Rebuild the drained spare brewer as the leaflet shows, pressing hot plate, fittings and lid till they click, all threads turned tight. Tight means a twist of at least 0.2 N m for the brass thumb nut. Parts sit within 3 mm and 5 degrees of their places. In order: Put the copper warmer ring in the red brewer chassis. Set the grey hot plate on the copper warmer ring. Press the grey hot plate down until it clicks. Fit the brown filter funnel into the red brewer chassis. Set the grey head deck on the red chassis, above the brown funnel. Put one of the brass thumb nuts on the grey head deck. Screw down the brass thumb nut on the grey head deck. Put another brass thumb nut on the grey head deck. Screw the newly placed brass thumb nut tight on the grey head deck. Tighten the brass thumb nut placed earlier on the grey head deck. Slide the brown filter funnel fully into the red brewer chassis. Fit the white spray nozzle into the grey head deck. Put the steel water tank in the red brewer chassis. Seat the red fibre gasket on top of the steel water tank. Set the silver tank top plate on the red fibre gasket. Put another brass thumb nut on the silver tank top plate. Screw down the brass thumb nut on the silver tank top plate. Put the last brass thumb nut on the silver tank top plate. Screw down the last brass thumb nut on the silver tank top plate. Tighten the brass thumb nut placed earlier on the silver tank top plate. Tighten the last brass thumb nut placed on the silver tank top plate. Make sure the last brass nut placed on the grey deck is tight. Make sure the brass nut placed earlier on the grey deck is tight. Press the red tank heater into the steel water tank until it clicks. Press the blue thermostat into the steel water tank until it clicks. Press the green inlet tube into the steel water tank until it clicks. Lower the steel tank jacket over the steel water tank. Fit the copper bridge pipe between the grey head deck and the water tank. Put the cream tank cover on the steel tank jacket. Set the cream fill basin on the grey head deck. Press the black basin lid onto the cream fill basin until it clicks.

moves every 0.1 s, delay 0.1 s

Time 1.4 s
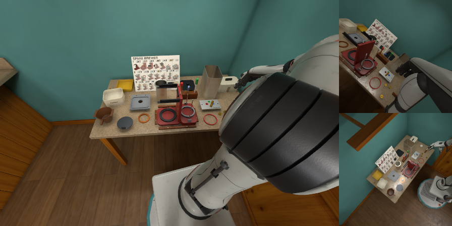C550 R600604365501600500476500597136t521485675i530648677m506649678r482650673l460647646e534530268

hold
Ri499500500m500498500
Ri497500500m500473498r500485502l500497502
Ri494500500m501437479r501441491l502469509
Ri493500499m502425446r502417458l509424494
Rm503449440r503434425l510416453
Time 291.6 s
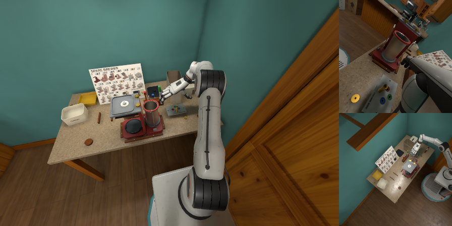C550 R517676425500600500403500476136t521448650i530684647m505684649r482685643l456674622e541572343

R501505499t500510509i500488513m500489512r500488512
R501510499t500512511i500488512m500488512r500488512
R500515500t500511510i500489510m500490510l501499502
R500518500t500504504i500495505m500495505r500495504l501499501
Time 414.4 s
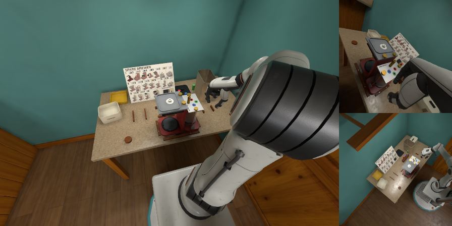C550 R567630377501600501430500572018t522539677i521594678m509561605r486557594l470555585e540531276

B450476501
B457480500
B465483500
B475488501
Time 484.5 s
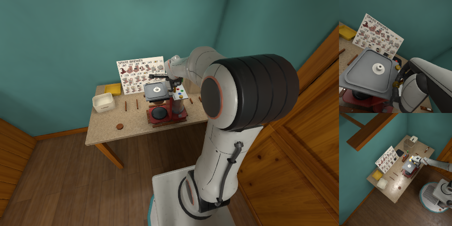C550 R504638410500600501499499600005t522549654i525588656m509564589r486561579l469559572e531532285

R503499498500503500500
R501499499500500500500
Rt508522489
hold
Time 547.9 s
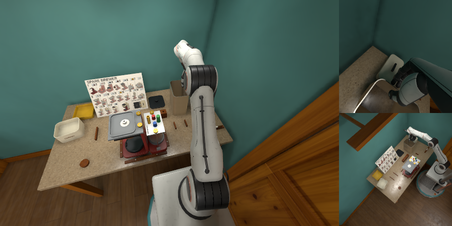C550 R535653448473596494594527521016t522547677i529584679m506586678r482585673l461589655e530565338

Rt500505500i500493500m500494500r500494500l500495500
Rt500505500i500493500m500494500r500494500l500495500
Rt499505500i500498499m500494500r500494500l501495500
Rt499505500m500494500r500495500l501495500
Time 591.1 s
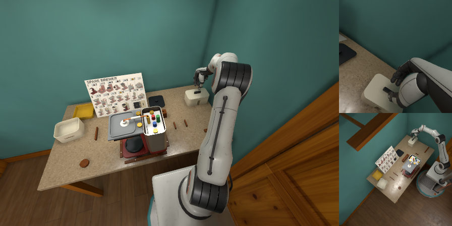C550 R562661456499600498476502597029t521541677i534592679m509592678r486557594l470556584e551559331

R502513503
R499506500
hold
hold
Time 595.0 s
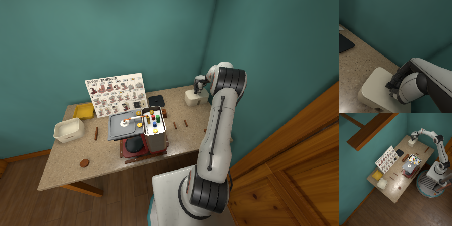C550 R564677458500600501475499597008t521551677i534580679m509581678r486557587l470557578e553567338

Rr500501496l500501497
hold
R500498499r499501497l500501497
R500495499
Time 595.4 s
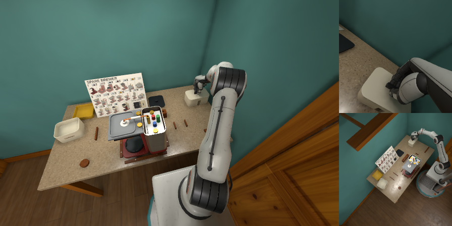C550 R564677458500600501475499597008t521551677i534580679m509581678r486558583l470558575e553567338

R500485499r499502498l500501498
R500472499
R499460499
R499450499r500502499
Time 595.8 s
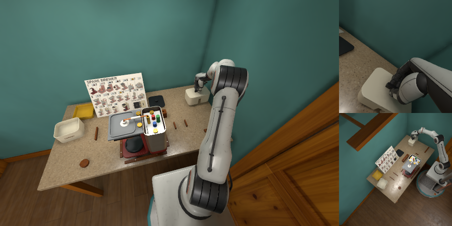C550 R564672458500600501475499597008t521552677i534580679m509581678r486559580l469559573e553565336

R499446499
R500444499
R499444500
R499444500
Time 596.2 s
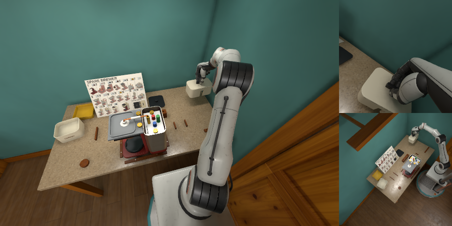C550 R564647458501600501475499597008t521552677i534580679m509581678r486561580l469559572e551558330

R499444499
R500444499
R500444499
R499444500
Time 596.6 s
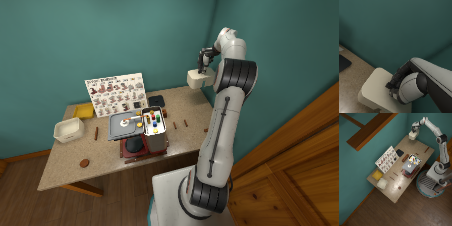C550 R563623458501600501475499597008t521552677i534580679m509581678r486561580l469559572e550554327

R499446499
R499448499
R500457499
R499470499
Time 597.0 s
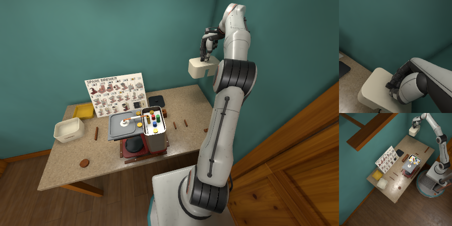C550 R563600458501600501475499597008t521552677i534580679m509581678r486561580l469559572e550555328

R499484499
R499493499
hold
hold
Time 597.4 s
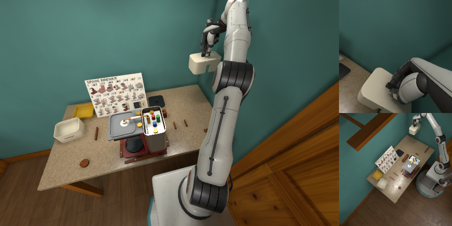C550 R563595458501600501475499597008t521552677i534580679m509581678r486561580l469559572e551558330

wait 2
B500503500
B500511500
B500523500
B500535500
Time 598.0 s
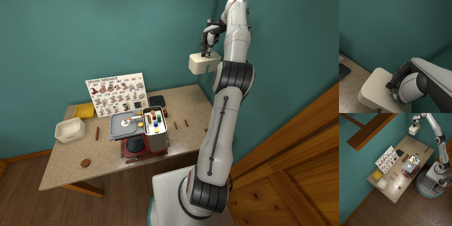C550 R563595458500600501475500597008t521552677i534580679m509581678r486561580l469559572e551558330

B501545500
B501553500
B501559500
B500563500
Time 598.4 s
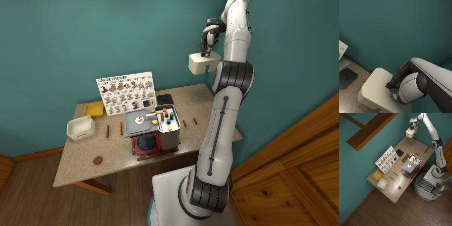C550 R563595458500600501475500597008t521552677i534580679m509581678r486561580l469559572e554558331

B500564500
B501563499
B501560500
B500556500
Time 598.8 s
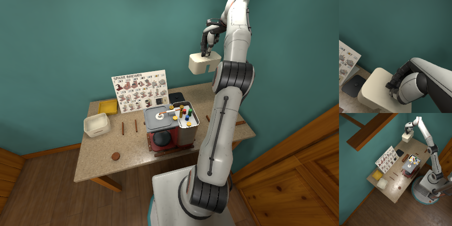C550 R563595458501600501475499597008t521552677i534580679m509581678r486561580l469559572e554558331

B500549500
B501538500
B501527500
B500516500
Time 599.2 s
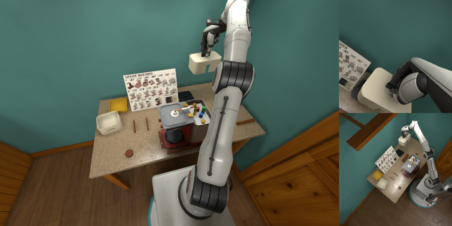C550 R563594458501600501475499597008t521552677i534580679m509581678r486561580l469559572e553557330

hold
hold
R502499499
hold
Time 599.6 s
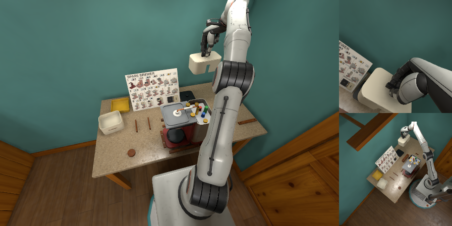C550 R563595458501600501475499597008t521552677i534580679m509581678r486561580l469559572e551558330

hold
Rt505534486i496481492
hold
hold
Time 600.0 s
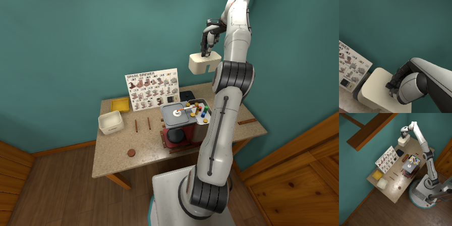C550 R563595458500600501475499597008t521552677i534580679m509581678r486561580l469559572e551558330

R499498495500502500500
R498498489500505500500
R497498481500509500500
R496498474500513500500
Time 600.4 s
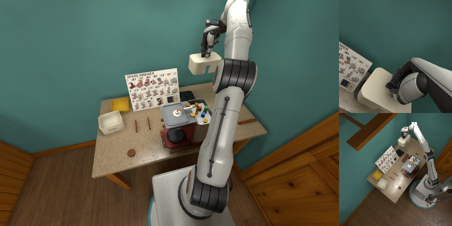C550 R563595455500600500480500598008t521552677i534580678m509581678r486561580l469559572e550554327

R495498467500516499500
R494498463500518499500
R494498462500519499500
R494498463499519499500
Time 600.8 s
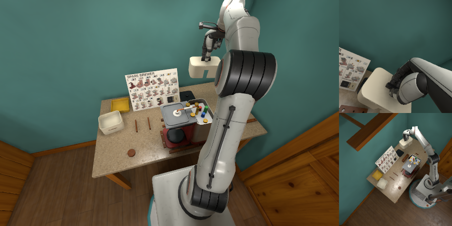C550 R561595442500600501505499600008t521552677i534580678m509581678r486561580l469559572e544541309

R494498463499519499500
R494498463499519499500
R495498463499519499500
R495498463498519499500
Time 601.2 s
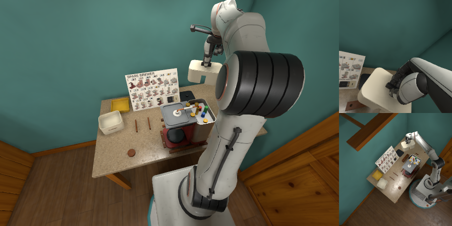C550 R558595426500600502534498594008t521552677i534580678m509581678r486561580l469559572e538533292

R495498463498520500500
R495498462498520500500
R495498463498519499500
R495498463498519499500
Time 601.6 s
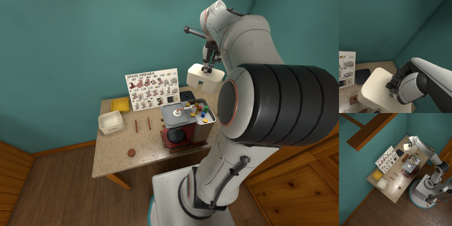C550 R556595410500600502560499580008t521552677i534580678m509581678r486561580l469559572e535531278

R495498463498519499500
R495498463498519500500
R495499464498520500500
R495499464498520500500
